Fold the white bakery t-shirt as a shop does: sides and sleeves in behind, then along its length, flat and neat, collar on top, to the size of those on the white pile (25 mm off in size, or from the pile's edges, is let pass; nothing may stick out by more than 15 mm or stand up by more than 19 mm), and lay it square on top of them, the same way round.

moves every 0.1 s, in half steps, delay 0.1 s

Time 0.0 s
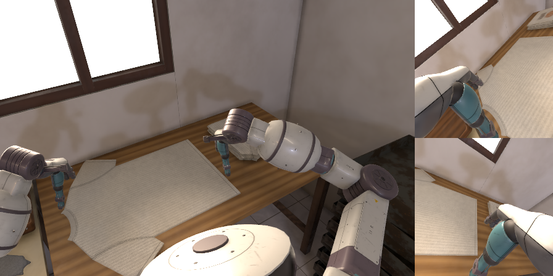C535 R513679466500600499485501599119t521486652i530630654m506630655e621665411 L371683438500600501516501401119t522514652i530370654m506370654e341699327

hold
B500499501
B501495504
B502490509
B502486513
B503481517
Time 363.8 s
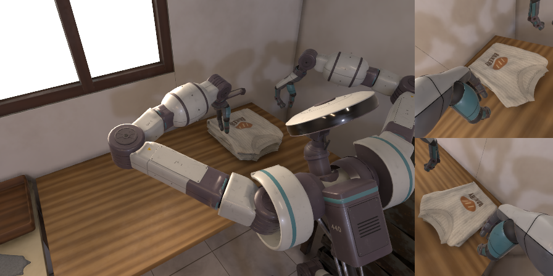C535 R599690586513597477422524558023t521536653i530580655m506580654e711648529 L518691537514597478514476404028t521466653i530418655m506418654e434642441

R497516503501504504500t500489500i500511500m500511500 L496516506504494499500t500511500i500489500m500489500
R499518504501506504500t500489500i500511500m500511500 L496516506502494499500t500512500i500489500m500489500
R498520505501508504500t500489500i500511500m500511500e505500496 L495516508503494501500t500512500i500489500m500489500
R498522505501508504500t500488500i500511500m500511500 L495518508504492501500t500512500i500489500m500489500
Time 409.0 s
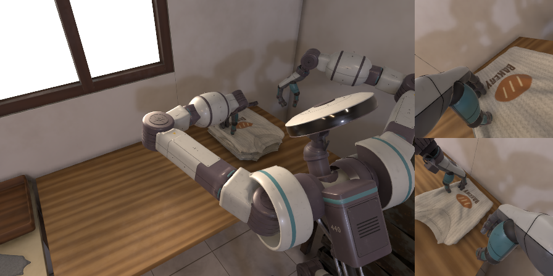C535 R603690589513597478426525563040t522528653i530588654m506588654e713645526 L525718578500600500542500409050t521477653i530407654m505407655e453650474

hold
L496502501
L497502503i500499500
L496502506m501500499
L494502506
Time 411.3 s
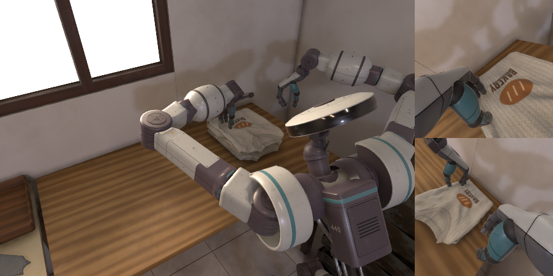C535 R603690589513597478426525563040t522528653i530588654m506588654e713644526 L522707578505600493536492407050t521477653i530407654m505406655e452646472

L496468482494506494500e489486483
L495470474492506495500
L492468467492508496500
L489472457494506496500
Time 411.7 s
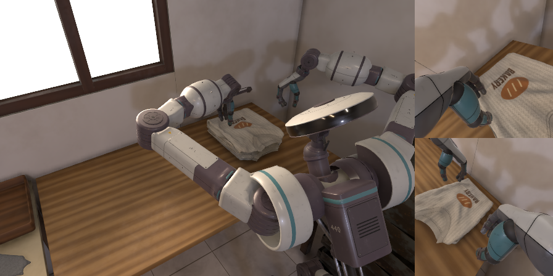C535 R603690589513597478426525563040t522528653i530588654m506588654e713645526 L521701573508599488531486406050t521477653i530407654m505406655e449644467

L488472449494506494500
L487474441492506495500
L485476435494506494500e472490453
L485478429494506496500
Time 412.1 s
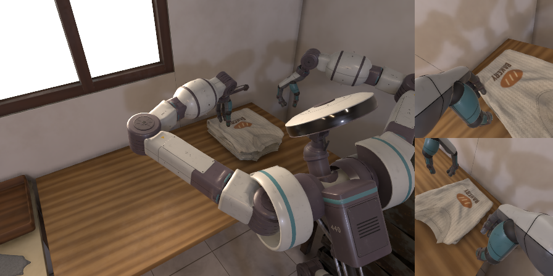C535 R603690589513597478426525563040t522528653i530588654m506588654e713645526 L519695560511598484526482405050t521477653i530407654m505406655e442643458

L483482425492506496500
L483484423492504496500
L483486425494504496500
L485488429495504498500e475496443
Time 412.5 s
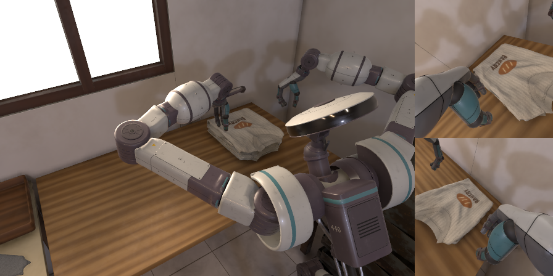C535 R603690589513597478426525563040t522528653i530588654m506588654e713645526 L515691543513597480522478405050t521477653i530407654m505406655e435643445

L488492436495502498500
L493496462
L498498488
hold
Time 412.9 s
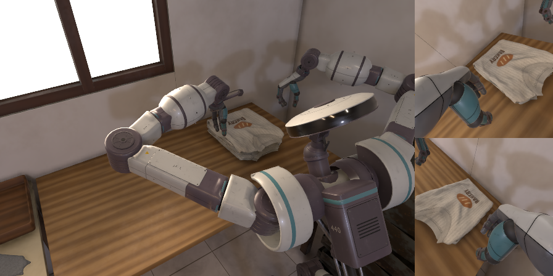C535 R603690588513597478426524563040t522528653i530588654m506588654e713645526 L514690534514597479521476405050t521477653i530407654m505406655e433643438

hold
hold
hold
R501496497t500496500i500504500m500504500 L499496498t500504500i500496500m500497500
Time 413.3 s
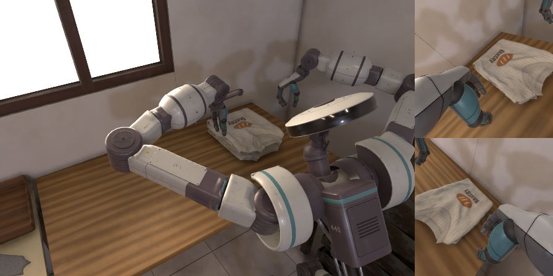C535 R603690589513597478426525563040t522528653i530588654m506588654e713645526 L514690535514597478521475405050t521477653i530407654m505406655e433643438

R503494497t500493500i500507500m500508500 L501494496t500507500i500493500m500493500
R505492496502502499500t500490500i500510500m500510500 L500492494t500510500i500490500m500490500
R507490495t500489500i500511500m500511500 L499490492t500511500i500489500m500489500
R507488495t500488500i500511500m500511500 L498488490t500512500i500489500m500489500
